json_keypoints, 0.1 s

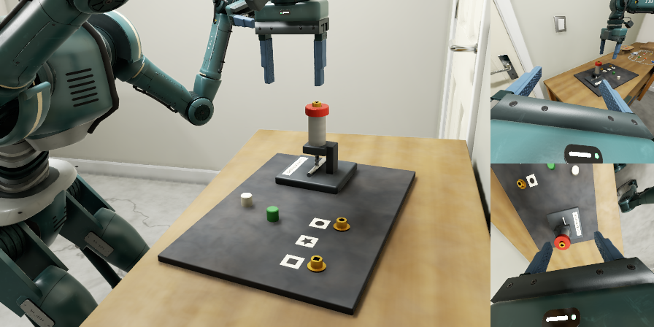R 531 -88 201, 2 0 -100, -94 33 -2, 80. L 451 294 269, 66 -75 -8, -73 -62 -27, 110. Base. Camera 591 -880 380, -17 91 -39, 98 16 -6
{"right": {"points": [528.3, -88.6, 321.2, 577.8, -104.8, 202.1, 483.3, -72.0, 200.4]}, "left": {"points": [371.9, 383.5, 278.0, 403.5, 253.4, 251.7, 499.0, 334.6, 286.2]}, "base": [0.0, 0.0, 0.000]}

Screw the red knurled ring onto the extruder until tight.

{"right": {"points": [506.3, -95.6, 331.2, 555.1, -111.9, 211.9, 460.7, -79.0, 210.6]}, "left": {"points": [372.2, 383.6, 277.7, 403.8, 253.5, 251.4, 499.3, 334.7, 285.8]}}
